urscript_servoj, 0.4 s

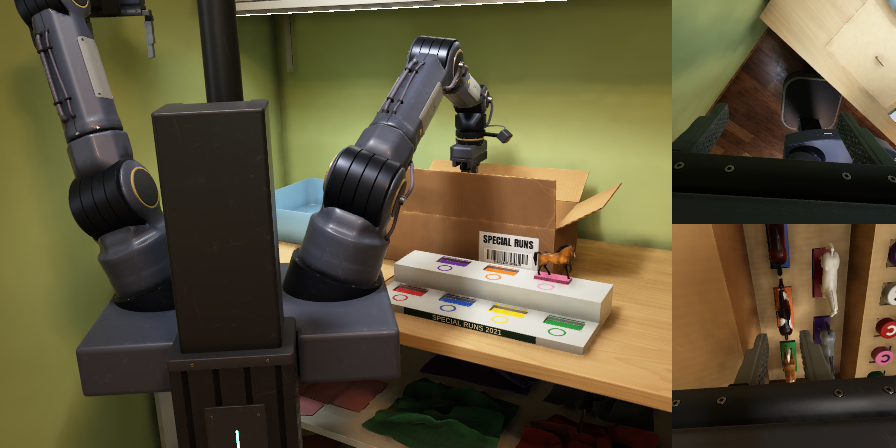R joints 20 50 -14 51 -7 70 97, 569 -493 137, 0 0 -100, -83 56 0, 31. L joints -12 19 1 50 -22 114 5, 457 264 505, 0 0 -100, 0 -100 0, 110. Torso joints 565. Base. Camera -997 -123 565, 95 -3 -30, -4 -100 -4
servoj([0.3546, 0.8765, -0.2498, 0.8870, -0.1184, 1.2186, 1.6914]) # right
rq_move(184) # right
servoj([-0.2170, 0.3350, 0.0092, 0.8779, -0.3767, 1.9820, 0.0829]) # left
rq_move(0) # left
set_torso([0.565])
set_base([0.000, 0.000, 0.0000])

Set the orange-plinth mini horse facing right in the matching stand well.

servoj([0.3761, 0.9199, -0.2487, 0.9138, -0.1131, 1.1454, 1.6777]) # right
rq_move(172) # right
servoj([-0.2163, 0.3366, 0.0091, 0.8771, -0.3764, 1.9814, 0.0826]) # left
set_base([0.000, 0.000, 0.0003])
